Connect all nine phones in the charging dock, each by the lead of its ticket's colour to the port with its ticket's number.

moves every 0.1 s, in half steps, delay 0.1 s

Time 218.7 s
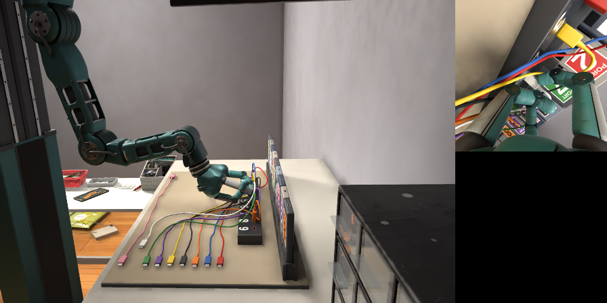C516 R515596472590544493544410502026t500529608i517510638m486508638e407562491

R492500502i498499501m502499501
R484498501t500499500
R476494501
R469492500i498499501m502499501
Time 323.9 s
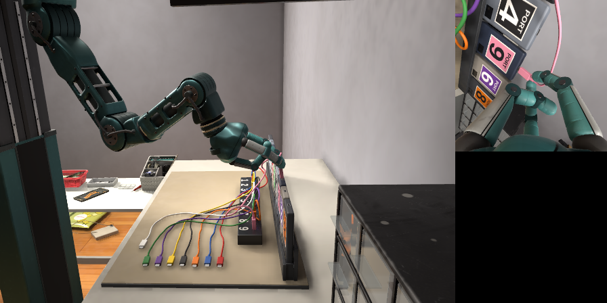C516 R526561438588547495547412497018t500530606i510506654m491505654e431547470

R500502500i494496496m506497496
Rt500500499i492495495m508496495
Ri490494494m509495494
Ri489494494m510494494
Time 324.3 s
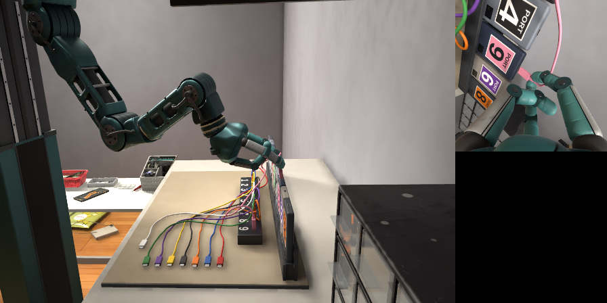C516 R526562438588547495547412497016t500530605i509505653m491505653e431547470

Ri488493494m511494494
hold
hold
R502500500
R503500497
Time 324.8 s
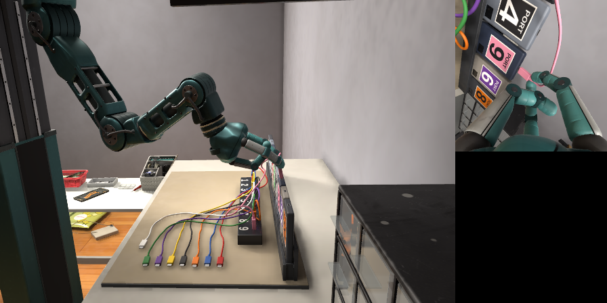C516 R526562438588547495547412497016t500530605i508505653m491505653e431547470

R507500496
R507500494
R503502497
R502506500
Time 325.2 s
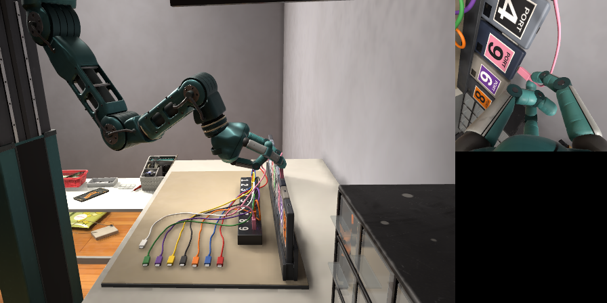C516 R527561437588547495547412497016t500530605i508505653m491505653e432546470

R500508500
R500510500
R500512500
R502516500
